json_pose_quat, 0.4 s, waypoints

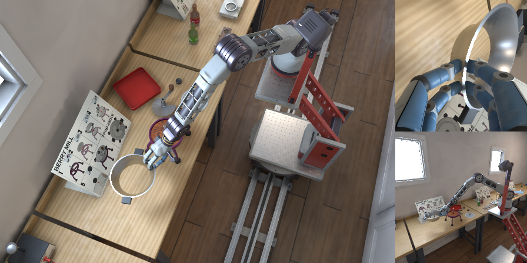R 584 694 171, 36 58 -73, 40 62 68, 0, tips 19 -4 145, 18 8 146, -18 8 146, -18 -5 146. Base. Camera 156 1130 1703, 17 -39 -91, -94 -35 -2
{"arm": {"position": [0.584, 0.694, 0.171], "rotation": [0.100, 0.262, 0.893, 0.352], "gripper": 0.000, "thumb": [0.019, -0.004, 0.145], "index": [0.018, 0.008, 0.146], "middle": [-0.018, 0.008, 0.146], "ring": [-0.018, -0.005, 0.146]}, "base": [0.000, 0.000, 0.000]}

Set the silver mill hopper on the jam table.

{"arm": {"position": [0.600, 0.775, 0.111], "rotation": [0.098, 0.245, 0.893, 0.366], "thumb": [0.018, 0.022, 0.128], "index": [0.018, -0.032, 0.117], "middle": [-0.018, -0.030, 0.118], "ring": [-0.018, 0.032, 0.119]}}
